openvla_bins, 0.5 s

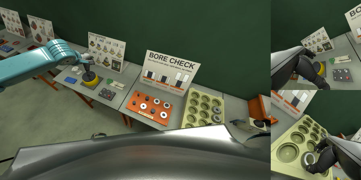R 447 268 616, 0 53 85, 65 -64 41, 56, tips 15 11 124, 21 82 125, 4 82 125. L -258 -117 565, 0 53 85, 11 84 -53, 96, tips 15 12 123, 21 -106 124, 4 -106 125. Base. Camera 1623, 0 -53 -85

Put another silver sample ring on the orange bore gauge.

126 136 142 128 128 128 120 128 132 128 128 123 128 128 122 128 128 128 128 128 128 128 255 128 128 128 128 128 128 128 128 128 128 128 128
